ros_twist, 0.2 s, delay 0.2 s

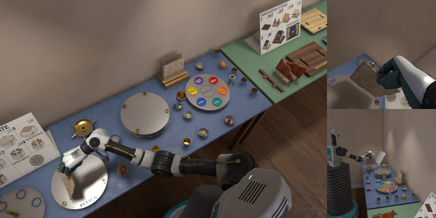R 722 -12 185, 33 41 -85, 43 74 52, 0, tips 15 39 125, 22 54 126, 4 53 124, -12 51 121, -28 50 109. Base. Camera 224 158 1268, 16 -50 -85, -95 -32 2

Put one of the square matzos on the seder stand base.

twist: {linear: {x: 0.008, y: -0.007, z: -0.055}, angular: {x: 0.08, y: -0.05, z: -0.03}}
gripper: {position: 0.000}
thumb: {thumb_x: 0.000, thumb_y: 0.000, thumb_z: 0.000}
index: {index_x: 0.000, index_y: 0.000, index_z: 0.000}
middle: {middle_x: 0.000, middle_y: 0.000, middle_z: 0.000}
ring: {ring_x: 0.000, ring_y: 0.000, ring_z: 0.000}
little: {little_x: 0.000, little_y: 0.000, little_z: 0.000}
cmd_vel: {linear: {x: 0.000, y: 0.000}, angular: {z: 0.00}}
